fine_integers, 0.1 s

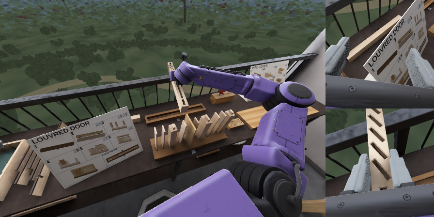R 621 -332 1133, 78 -25 -58, -30 -95 0, 34. L 490 396 1178, 52 -69 -49, -84 -53 -15, 94. Base. Camera 124 -32 1482, 62 -27 -73, -40 -92 0
62139,-33168,113334,26409,-4026,13627,3364,48955,39621,117795,20796,-12636,13188,9400,0,0,0

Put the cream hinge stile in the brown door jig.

61721,-33545,113464,25096,-6513,13078,0,48912,39628,117814,20787,-12637,13193,9400,2,0,-2
